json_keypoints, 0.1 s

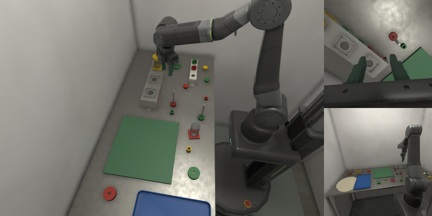R 540 -160 215, 0 0 -100, -73 69 0, 45. Base. Camera 433 556 824, 12 -61 -78, -99 -17 -2
{"arm": {"points": [539.5, -159.4, 334.6, 563.4, -182.2, 214.7, 516.0, -137.1, 214.5]}, "base": [0.0, 0.0, 0.000]}

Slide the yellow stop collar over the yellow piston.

{"arm": {"points": [512.3, -103.1, 318.9, 539.1, -119.3, 199.0, 485.6, -87.2, 198.9]}, "base": [-0.2, -0.1, 0.000]}
